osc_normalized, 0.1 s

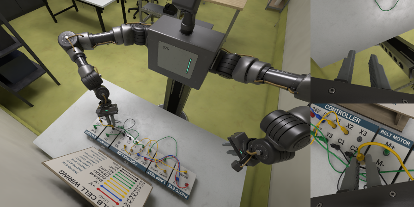R 530 -190 160, 39 42 -82, 66 -75 -7, 13. L 408 396 349, -19 -20 -96, -51 -82 27, 26. Base. Camera 708 188 946, -48 -24 -84, -50 87 3

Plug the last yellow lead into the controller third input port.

[0.074, 0.100, -0.069, 0.024, -0.072, 0.008, 0.99, 0.000, 0.000, 0.000, 0.000, 0.000, 0.000, 0.54, 0.000, 0.000, 0.000]
